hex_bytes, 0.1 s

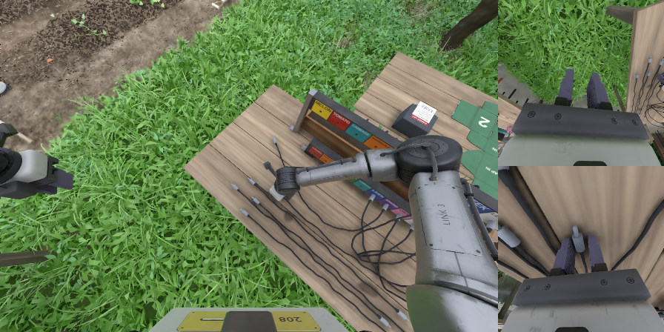R 125 727 165, 0 100 0, 72 0 69, 25. L -450 407 114, 0 100 0, 94 0 34, 25. Base. Head 0 69. Camera 740, 0 93 36, 100 0 0

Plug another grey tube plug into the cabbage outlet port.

800800800800800800FD3800800800800800800BBB800800800800800
